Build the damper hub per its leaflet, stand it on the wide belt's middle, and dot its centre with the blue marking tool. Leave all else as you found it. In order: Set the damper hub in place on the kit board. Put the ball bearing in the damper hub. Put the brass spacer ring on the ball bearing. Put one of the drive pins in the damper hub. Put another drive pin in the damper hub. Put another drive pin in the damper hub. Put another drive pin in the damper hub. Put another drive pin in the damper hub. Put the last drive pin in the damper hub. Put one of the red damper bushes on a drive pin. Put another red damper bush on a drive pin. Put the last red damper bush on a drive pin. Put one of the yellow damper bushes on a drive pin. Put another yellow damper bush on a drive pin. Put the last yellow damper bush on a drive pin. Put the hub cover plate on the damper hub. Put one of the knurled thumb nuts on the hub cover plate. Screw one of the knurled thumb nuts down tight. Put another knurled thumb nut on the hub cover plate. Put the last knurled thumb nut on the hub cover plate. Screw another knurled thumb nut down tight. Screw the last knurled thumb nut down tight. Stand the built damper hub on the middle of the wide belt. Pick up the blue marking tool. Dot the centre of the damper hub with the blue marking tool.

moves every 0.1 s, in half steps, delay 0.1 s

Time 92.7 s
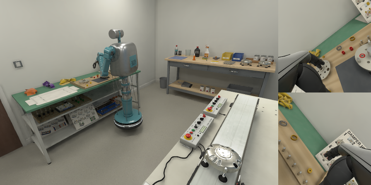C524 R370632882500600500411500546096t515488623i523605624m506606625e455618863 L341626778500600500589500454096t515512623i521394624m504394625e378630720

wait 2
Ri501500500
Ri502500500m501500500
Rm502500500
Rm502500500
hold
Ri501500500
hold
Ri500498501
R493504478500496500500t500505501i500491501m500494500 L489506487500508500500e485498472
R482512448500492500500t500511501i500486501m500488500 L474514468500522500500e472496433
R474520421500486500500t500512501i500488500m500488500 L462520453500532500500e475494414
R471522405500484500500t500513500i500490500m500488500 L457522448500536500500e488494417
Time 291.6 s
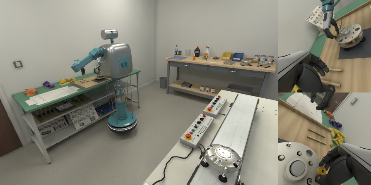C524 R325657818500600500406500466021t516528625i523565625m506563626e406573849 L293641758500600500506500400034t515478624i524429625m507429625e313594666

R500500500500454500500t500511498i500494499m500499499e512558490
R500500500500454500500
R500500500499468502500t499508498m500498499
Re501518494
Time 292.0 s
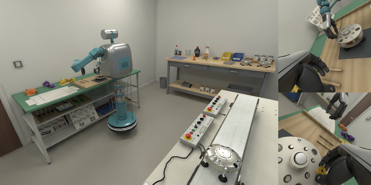C524 R325657819500600500422500437018t516530624i524563625m506563625e407582847 L293641758500600500506500400034t515478624i524429625m507429625e313594666

R500500500500516500500
R500500500501544498500e509484516
R500500500501556498500e513478518
R500500500500558500500t502508498e516494513
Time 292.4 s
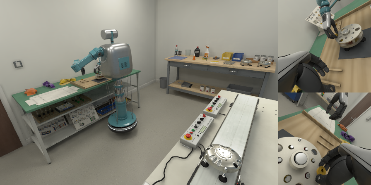C524 R325657819501600500417500444018t514530624i524563625m506563625e408582848 L293641758500600500506500400034t515478624i524429625m507429625e313594666

R499502497500562500500e522526505
R499502497499566502500e526558493
R498500499499572502500t504508498e521566482
R499500502500586500500
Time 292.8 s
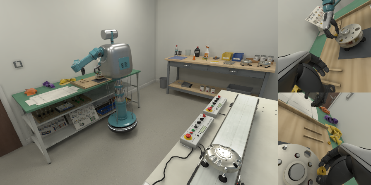C524 R325657818500600499400500492018t513530624i524562625m506564625e414590848 L293641758500600500506500400034t515478624i524429625m507429625e313594666

R498500504502600501500
R499500502502608501500
R499500502502612501500t503506499i499498499e449534430
R499500502501612498500t501502500i500499500m500499500
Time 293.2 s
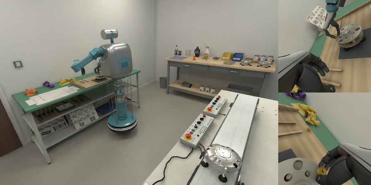C524 R325657818500600499415500553018t514530624i524562625m506564625e411599840 L293641758500600500506500400034t515478624i524429625m507429625e313594666

R498500499501606498500t501500500i500501500m500501500
R501502498501570498500t501500500m500502500
R501502498503528499500t501499500i500502500m500503500
Rt500498500i500503500m500503500
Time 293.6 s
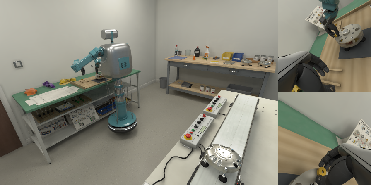C524 R324656818499600499469500595021t514528624i524563625m506565625e400602825 L292641758500600500506500400034t515478624i524429625m507429625e313594666

Rt500495500i500506500m500505500
Rt500495500i500506500
Rt501495500
Rt501502500i499498500m500498500
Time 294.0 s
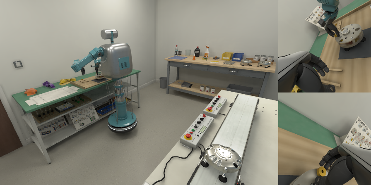C524 R325657819499600500471499596030t514524624i524568625m506570625e399602824 L293641758500600500506500400034t515478624i524429625m507429625e313594666

R502500501t501506500i499496500m500496500
Rt500506500i500496500m500496500
Rt500505500i500496500m500496500
Rt500501500i500496500m500496500
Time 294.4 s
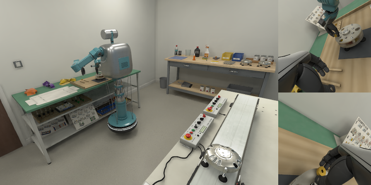C524 R325657819500600500471499596024t515527624i524566625m506567625e399602824 L293641758500600500506500400034t515478624i524429625m507429625e313594666

Rt500499500i500496500m500496500
Ri500501500m500496500
Rt500502500i500499500m500500499
Rt501508498i499498499m500499499
Rt501510498i499496499m500498499
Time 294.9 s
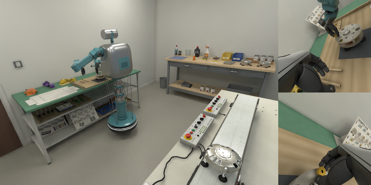C524 R325657819500600500471499596021t515528625i524563625m506563625e399602824 L293641758500600500506500400034t515478624i524429625m507429625e313594666

R500500500500502500500t500507498e495494502
R500500500500526500500t500508498i500496499m500497499e475482487
R500502500500554500500e454468467
R498500499500564500500t501508498e447460454
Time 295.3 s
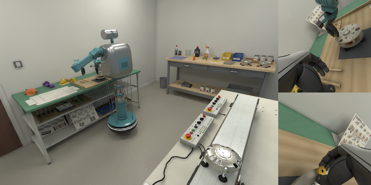C524 R325657818500600500490500600018t513530624i524563625m507563625e394599821 L293641758500600500506500400034t515478624i524429625m507429625e313594666

R500500500500560500500t503507499m500496499e452460454
R500500500500538500500
R500500500500516500500t506507499
R500500500t507508498i499496499
